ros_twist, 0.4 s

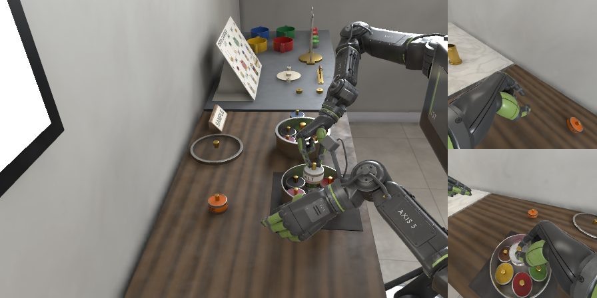R 386 -49 126, -8 61 -79, 99 14 0, 2, tips 15 34 124, 16 57 126, 7 45 63, -10 43 56, -22 42 51. L 491 240 186, 61 -46 -64, -61 -79 -1, 13, tips 15 -27 124, 15 -66 125, 7 -44 74, -10 -40 66, -21 -39 60. Base. Camera 466 875 778, 15 -83 -54, -99 -13 -7

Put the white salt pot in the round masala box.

right_twist: {linear: {x: 0.000, y: -0.001, z: -0.026}, angular: {x: -0.04, y: 0.04, z: 0.00}}
right_gripper: {position: 0.000}
right_thumb: {thumb_x: 0.000, thumb_y: 0.000, thumb_z: 0.000}
right_index: {index_x: 0.000, index_y: 0.000, index_z: 0.000}
right_middle: {middle_x: 0.000, middle_y: 0.000, middle_z: 0.000}
right_ring: {ring_x: 0.000, ring_y: 0.000, ring_z: 0.000}
right_little: {little_x: 0.000, little_y: 0.000, little_z: 0.000}
left_twist: {linear: {x: 0.000, y: 0.000, z: 0.000}, angular: {x: 0.00, y: 0.00, z: 0.00}}
left_gripper: {position: 0.013}
left_thumb: {thumb_x: 0.000, thumb_y: 0.000, thumb_z: 0.000}
left_index: {index_x: 0.000, index_y: 0.000, index_z: 0.000}
left_middle: {middle_x: 0.000, middle_y: 0.000, middle_z: 0.000}
left_ring: {ring_x: 0.000, ring_y: 0.000, ring_z: 0.000}
left_little: {little_x: 0.000, little_y: 0.000, little_z: 0.000}
cmd_vel: {linear: {x: 0.000, y: 0.000}, angular: {z: 0.000}}
